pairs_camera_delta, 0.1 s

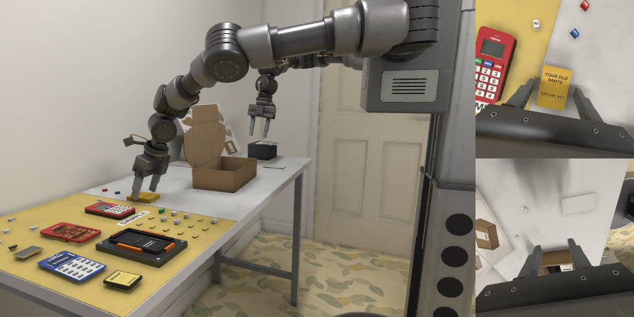R 87 -104 1333, -17 98 4, 93 17 -32, 50. L -281 98 941, -33 89 31, 35 -18 92, 75. Base. Camera 308, 0 -98 -20

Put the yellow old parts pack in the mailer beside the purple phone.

R: position x=+0 y=+0 z=+0 | L: position x=+0 y=+6 z=+1 rotation rx=+0.0 ry=-0.2 rz=+0.4 | base forward=+0 left=+0 turn_left=+0.0
